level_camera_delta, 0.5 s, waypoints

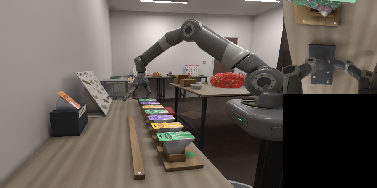R -6 243 1025, -2 100 0, -99 -2 -13, 13, tips 0 -20 158, 30 124 158, 0 17 160, -30 124 158. Base. Camera 1071, 0 19 98, 100 1 0

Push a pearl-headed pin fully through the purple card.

R500500500500500500490t500505500i500501499m500494500r500501499
